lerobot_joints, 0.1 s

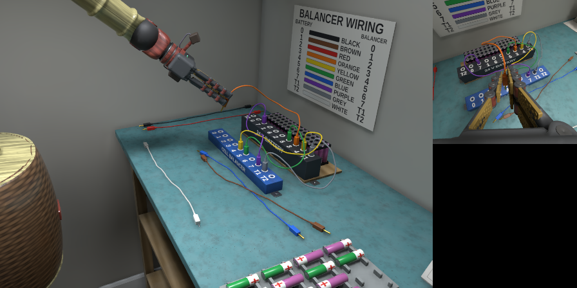R joints -14 -25 91 63 -77 27 -79, 694 36 216, 72 -29 -63, -38 -93 -1, 11. Torso joints 293. Base. Camera 239 -877 576, 38 80 -45, 90 -43 0
{"j1.pos": -13.8, "j2.pos": -25.1, "j3.pos": 91.2, "j4.pos": 62.5, "j5.pos": -77.4, "j6.pos": 27.5, "j7.pos": -79.3, "grip.pos": 8, "t1.pos": 293.0, "forward.pos": 0.0, "left.pos": 0.0, "turn_left.pos": 0.0}

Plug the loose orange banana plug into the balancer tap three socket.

{"j1.pos": -16.6, "j2.pos": -22.6, "j3.pos": 96.2, "j4.pos": 58.4, "j5.pos": -97.9, "j6.pos": 33.2, "j7.pos": -58.1, "grip.pos": 0, "t1.pos": 296.1, "forward.pos": 0.0, "left.pos": 0.0, "turn_left.pos": 0.0}
